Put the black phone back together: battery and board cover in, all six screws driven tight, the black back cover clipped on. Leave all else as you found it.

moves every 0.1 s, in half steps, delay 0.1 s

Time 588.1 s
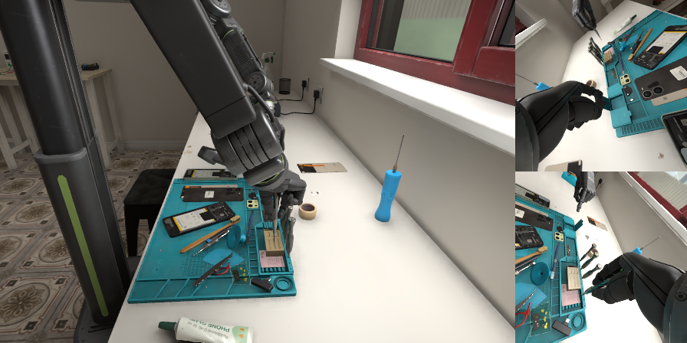C527 R506573360499600504547497588002t512532605i520547605m505547605r492535552l482533547e462466335 L505583446495600499462499592000t528435579i524411604m505467554r492468549l482469546e462491510

R461498567500404502500
R461498567500404502500
R461498569500404500500
R460498571500404500500
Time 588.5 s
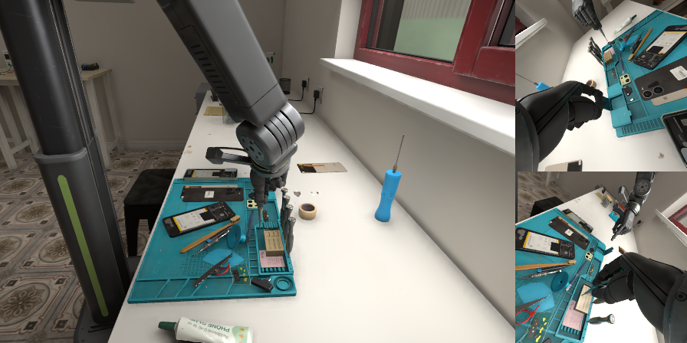C527 R501573370497600503497497600002t512532605i520547605m505547605r492535552l482533547e468467339 L506583446495600499462499592000t528435579i524411604m505467554r492468549l482469546e462491510

R460498571500404500500
R460498571500404500500
R462496571500406500500e560506554
R462496571500406500500
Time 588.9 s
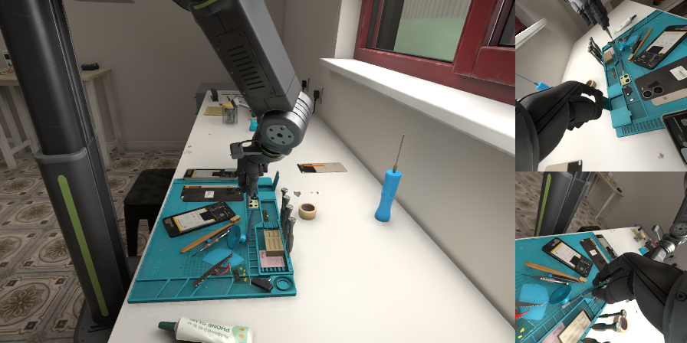C527 R495573381496600501447498585002t512532605i520547605m505547605r492535552l482533547e475469345 L506583446495600499462499592000t528435579i524411604m505467554r492468549l482469546e462491510

R463496569500406502500
R461498569500406502500e553514565
R460498571500406502500e546518566
R460498571500406500500
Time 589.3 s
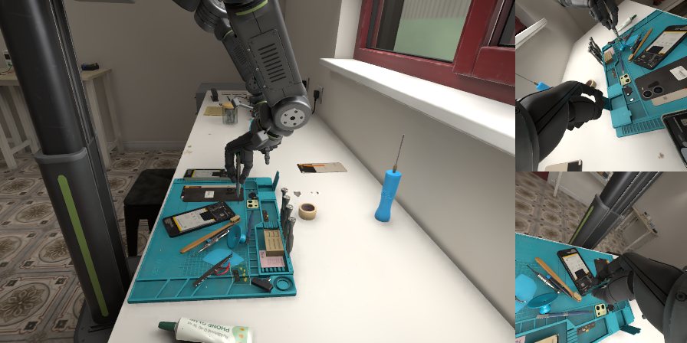C527 R489573392496600498411497546002t512532605i520547605m505547605r492535552l482533547e484470355 L506583447495600499462499592000t528435579i524411604m505467554r492468549l482469546e463491510

R460498571500406500500
R463504567500406500500
R464514561500406500500
R470528552500406500500
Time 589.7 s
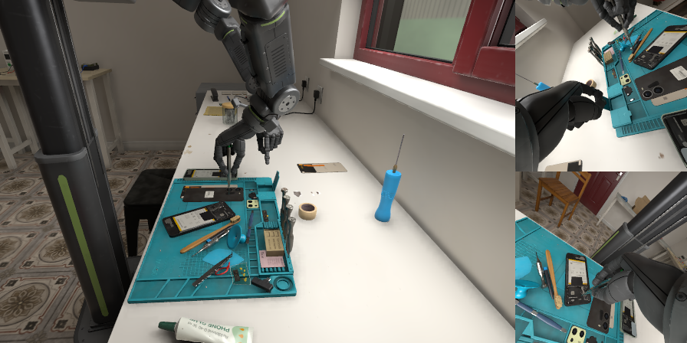C527 R483573403497600497400497496002t512532605i520547605m505547605r492535552l482533547e492473368 L506583447495600499462499592000t528435579i524411604m505467554r492468549l482469546e463491510

R475542545500408500500
R478548537500418500500
R481546529500428500500
R486536522500444500500
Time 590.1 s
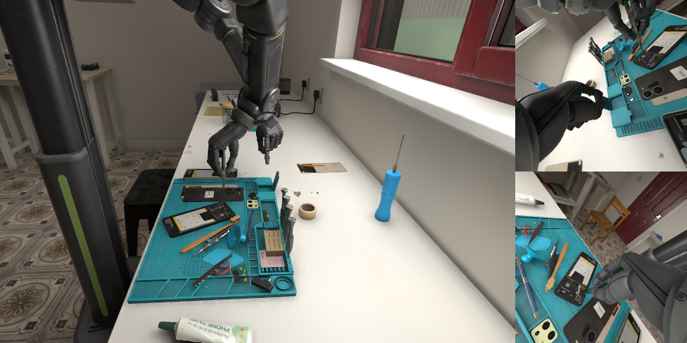C527 R480580410499600496414497448002t512532605i520547605m505547605r492535552l482533547e495479384 L506583447495600499462499592000t528435579i524411604m505467554r492468549l482469546e463491510

R490526515500460500500
R493516509500476498500
hold
hold
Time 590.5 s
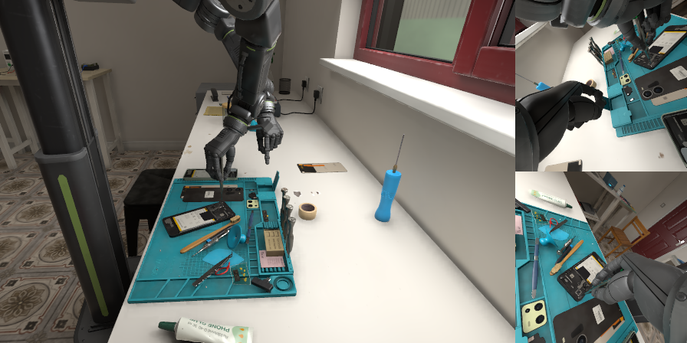C527 R478584412500600496428497431002t512532605i520547605m505547605r492535552l482533547e495482390 L506583447495600499462499592000t528435579i524411604m505467554r492468549l482469546e463491510

hold
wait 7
R498500500
R498500498
hold
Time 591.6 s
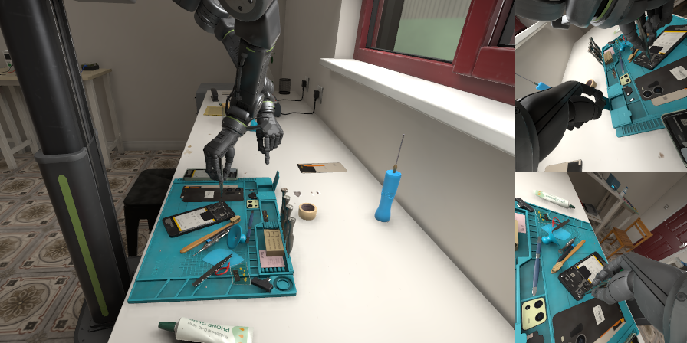C527 R478585412500600496429497430002t512532605i520547605m505547605r492535552l482533547e495482390 L506583447495600499462499592000t528435579i524411604m505467554r492468549l482469546e463491510

hold
hold
hold
R499500504500500502500
R503502505
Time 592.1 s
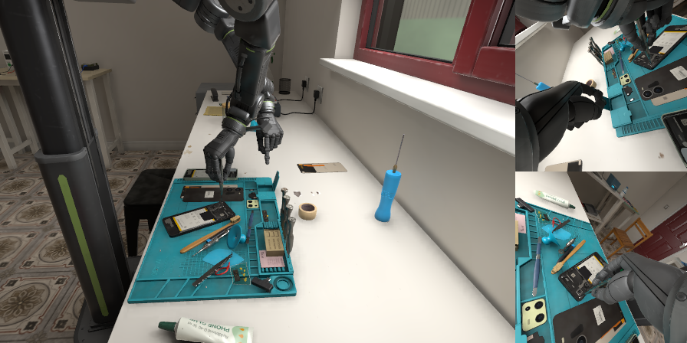C527 R478585412500600496429497430002t512532605i520547605m505547605r492535552l482533547e495482390 L506583447495600499462499592000t528435579i524411604m505467554r492468549l482469546e463491510

R503504505
R501504504
R498504502
R498504502
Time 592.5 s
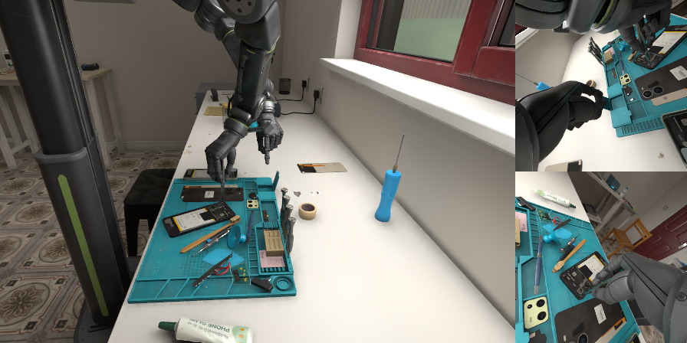C527 R479586412499600496429496430002t512532605i520547605m505547605r492535552l482533547e495483391 L506583447495600499462499592000t528435579i524411604m505467554r492468549l482469546e463491510

hold
hold
hold
hold
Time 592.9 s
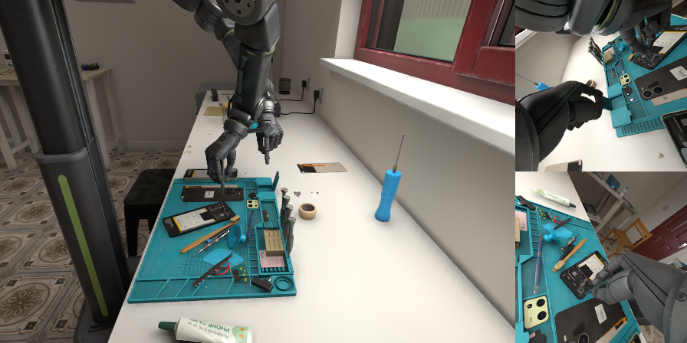C527 R479586412499600496429497430002t512532605i520547605m505547605r492535552l482533547e494484391 L506583447495600499462499592000t528435579i524411604m505467554r492468549l482469546e463491510

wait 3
R498496502
R498494502
R498492502
R500492502
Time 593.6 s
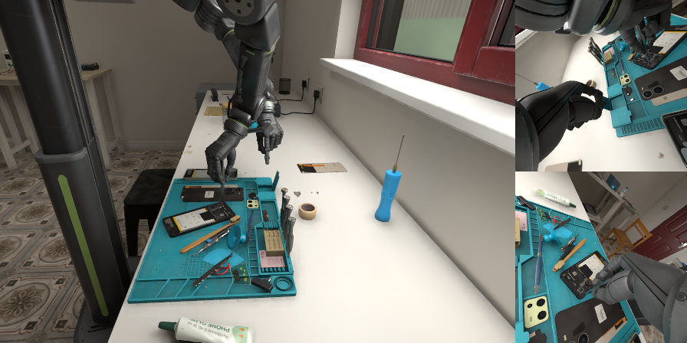C527 R479586412499600496429497430002t512532605i520547605m505547605r492535552l482533547e495483391 L506583447495600499462499592000t528435579i524411604m505467554r492468549l482469546e463491510

hold
hold
hold
hold
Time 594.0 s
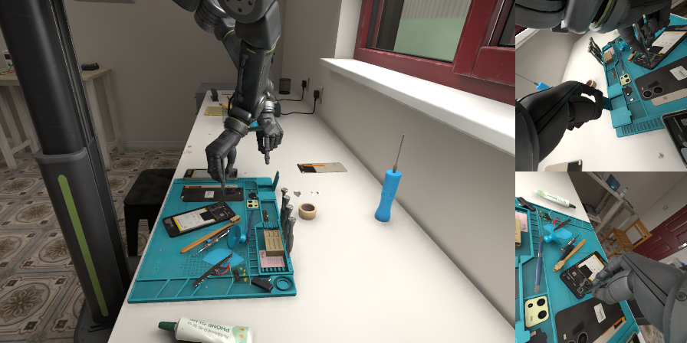C527 R479585413499600496429497430002t512532605i520547605m505547605r492535552l482533547e495483391 L506583447495600499462499592000t528435579i524411604m505467554r492468549l482469546e463491510

hold
hold
hold
R498502502
R498504502
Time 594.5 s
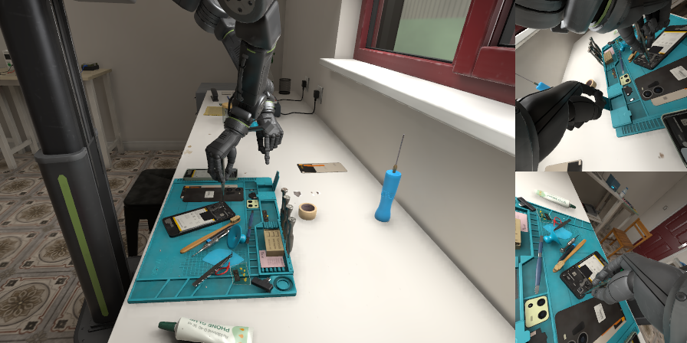C527 R479585413499600496429497430002t512532605i520547605m505547605r492535552l482533547e495483391 L506583447495600499462499592000t528435579i524411604m505467554r492468549l482469546e463491510

R498506502
hold
hold
R498500500
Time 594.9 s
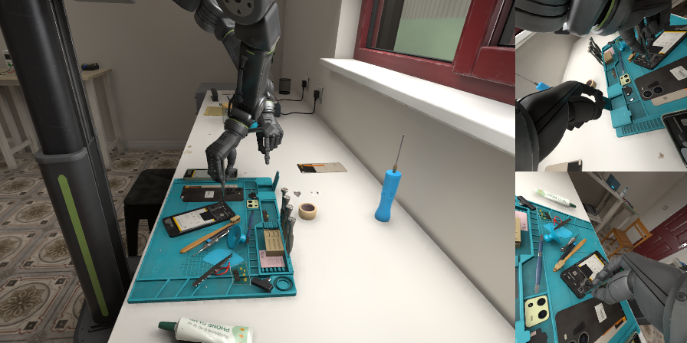C527 R479586413499600496429496430002t512532605i520547605m505547605r492535552l482533547e494484391 L506583447495600499462499592000t528435579i524411604m505467554r492468549l482469546e463491510

hold
hold
hold
hold
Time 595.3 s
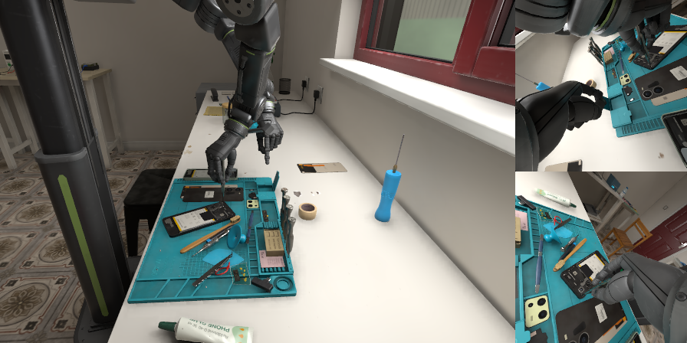C527 R479586413499600496429497430002t512532605i520547605m505547605r492535552l482533547e494484391 L506583447495600499462499592000t528435579i524411604m505467554r492468549l482469546e463491510

hold
hold
R496500499
hold
R494502497500502500500
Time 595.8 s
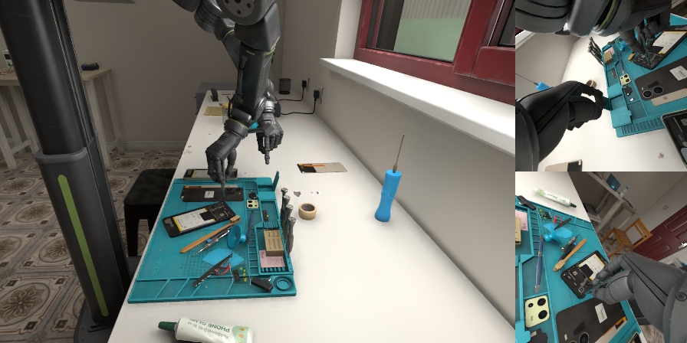C527 R479586412499600496429497430002t512532605i520547605m505547605r492535552l482533547e494484391 L506583447495600499462499592000t528435579i524411604m505467554r492468549l482469546e463491510

R496502499500508500500
R496502499500516500500
R498500500500530500500
R498500498500542500500
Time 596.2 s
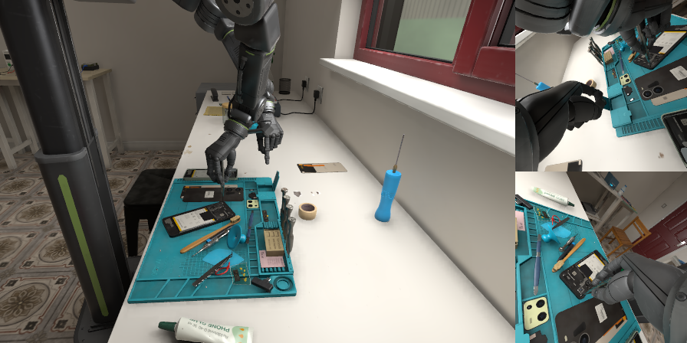C527 R479587412499600496425497434002t512531605i520546605m505547605r492535552l482533547e494484389 L505583447495600499462499592000t528435579i524411604m505467554r492468549l482469546e463491510

R498500498500558500500e493502468
R498500498500570500500
R498500498500580500500
R498500498500584500500
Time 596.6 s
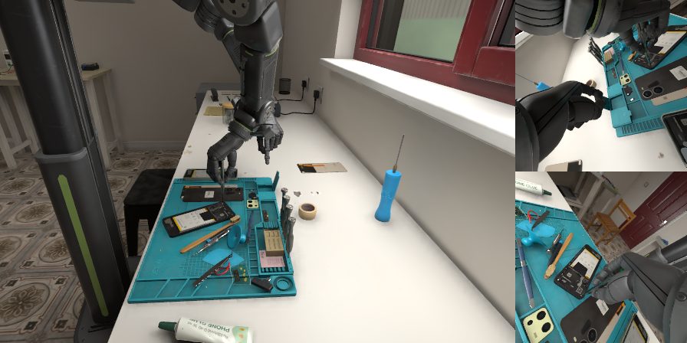C527 R479586412498600496408497460002t512531605i520546605m505547605r492535552l482533547e493484383 L506583447495600499462499592000t528435579i524411604m505467554r492468549l482469546e462491510

R498500498500586500500
R498500498500586500500
R500500498500584500500
R498500498500584500500
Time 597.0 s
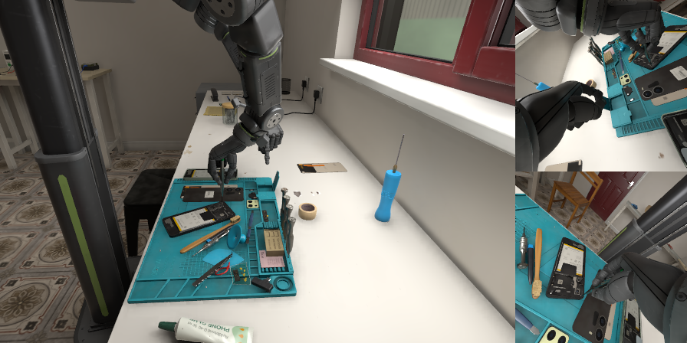C527 R479587412496600498400497507002t512531605i520546605m505547605r492535552l482533547e489484373 L506583446495600499462499592000t528435579i524411604m505467554r492468549l482469546e462491510

R498500500500582500500
R496500497500582500500
R498500500500580500500
R496500497500580500500
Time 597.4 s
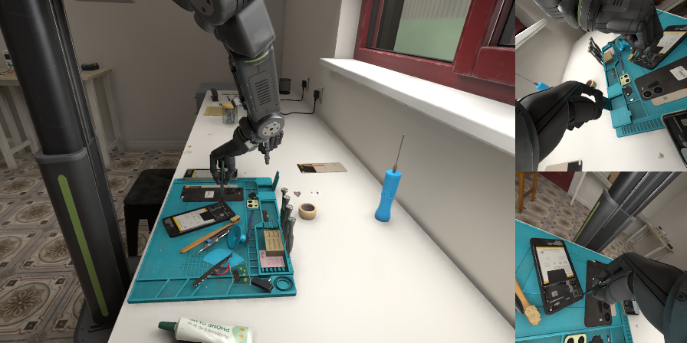C527 R479587412495600499413496550002t512532605i520546605m505547605r492535552l482533547e484484363 L506583447495600499462499592000t528435579i524411604m505467554r492468549l482469546e462491510

R496500499502578500500
R496500499502576498500
R496500499500574500500
R496500499500572500500
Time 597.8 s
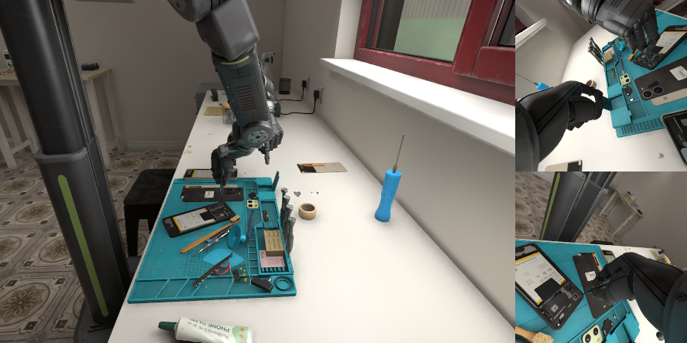C527 R479587411496600502442496582002t512532605i520546605m505547605r492535552l482533547e478483355 L505583446495600499462499592000t528435579i524411604m505467554r492468549l482469546e462491510

R496500499500570500500
R496500501500566498500
R496500501500564498500
R496500501500562498500
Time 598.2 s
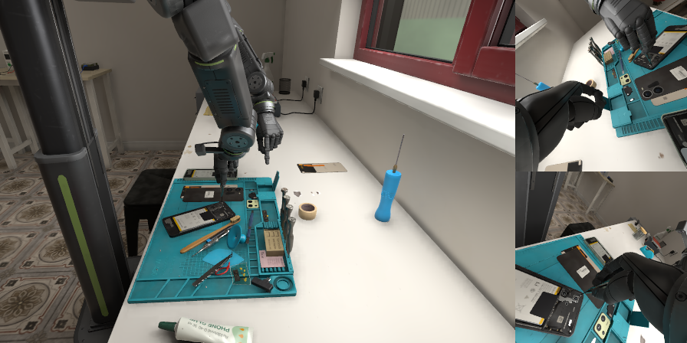C527 R479587411496600503477496597002t512532605i520546605m505547605r492535552l482533547e472482350 L505583447495600499462499592000t528435579i524411604m505467554r492468549l482469546e462491510

R496500501500560500500
R496500501500558500500
R496500501500556500500
R496498501500556498500
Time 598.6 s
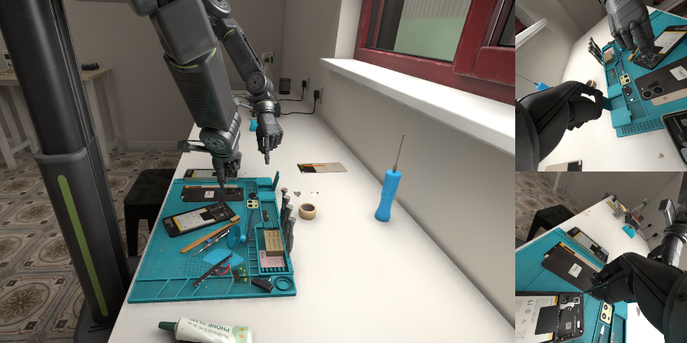C527 R478587411497600504511497599002t512532605i520546605m505547605r492535552l482533547e467483346 L505583447495600499462499592000t528435579i524411604m505467554r492468549l482469546e462491510

R496498501500558498500
R496500501500562498500
R495500503500566500500
R495500503500568500500
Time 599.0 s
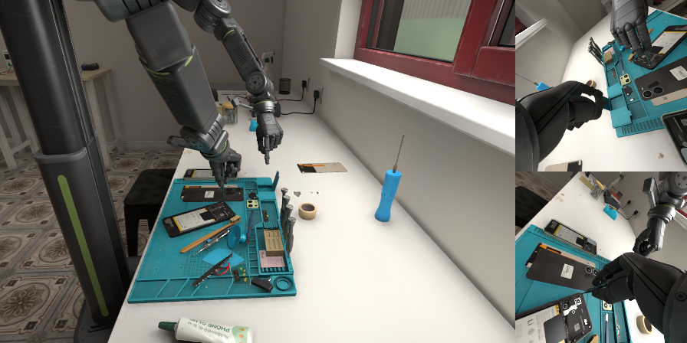C527 R478587411499600504542497591002t512532605i520547605m505547605r492535552l482533547e460486343 L505583446495600499462499592000t528435579i524411604m505467554r492468549l482469546e462491510

R495498503500570500500
R495500503500570498500
R495500503500570498500
R495500503500570498500
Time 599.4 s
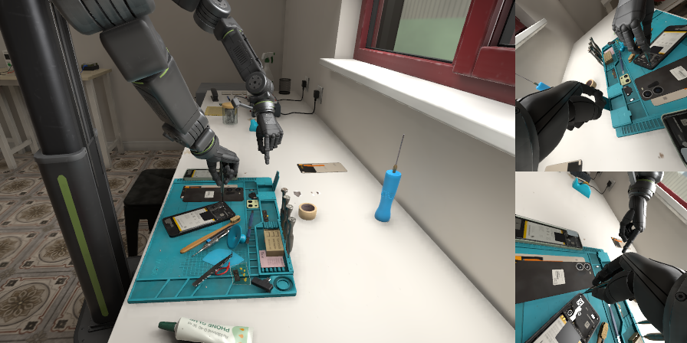C527 R478587411500600504573497568002t512532605i520547605m505547605r492535552l482533547e454490343 L505583447495600499462499592000t528435579i524411604m505467554r492468549l482469546e462491510

R495500503500570500500
R497498504500568500500
R497500504500564500500e484534522
R498500502498558498500
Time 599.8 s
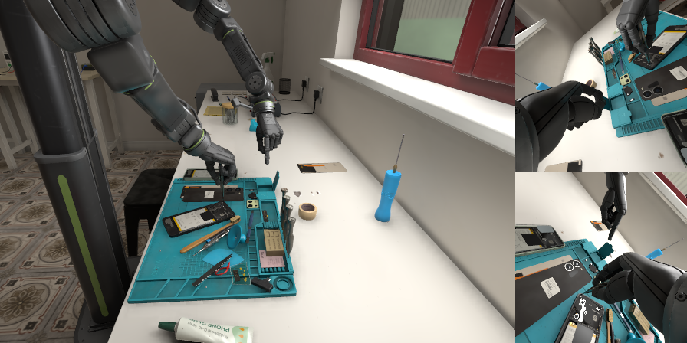C527 R478587412502600504594497535002t512532605i520547605m505547605r492535552l482533547e450495345 L505583447495600499462499592000t528435579i524411604m505467554r492468549l482469546e462491510

R497500504498546498500
R497500504498534500500
R498500502500520500500
R498500502500510500500
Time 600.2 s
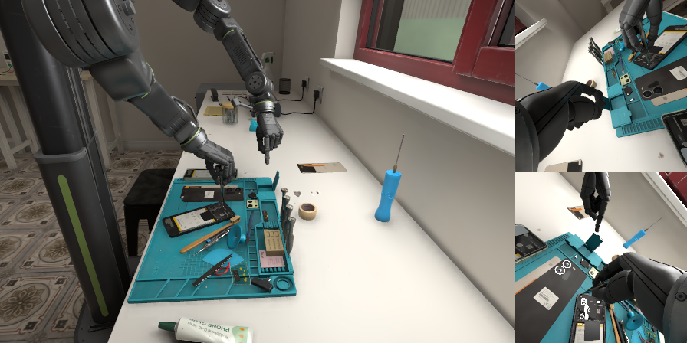C527 R478587412503600503599496510002t512532605i520547605m505547605r492535552l482533547e448499348 L505583447495600499462499592000t528435579i524411604m505467554r492468549l482469546e462491510

hold
hold
hold
hold
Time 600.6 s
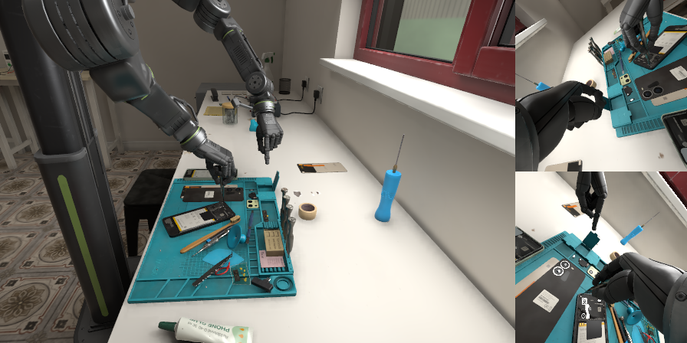C527 R478587412503600503600496508002t512532605i520547605m505547605r492535552l482533547e448499348 L505583446495600499462499592000t528435579i524411604m505467554r492468549l482469546e462491510

hold
hold
Rt502505499
hold
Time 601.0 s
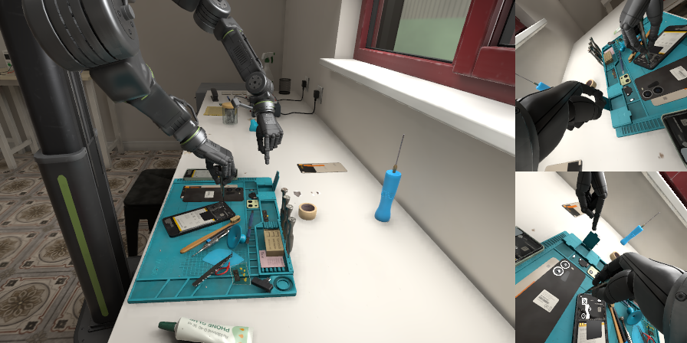C527 R478587412503600503600496508002t512532605i520547605m505547605r492535552l482533547e448499348 L505583447495600499462499592000t528435579i524411604m505467554r492468549l482469546e462491510

hold
hold
hold
hold
R498496502
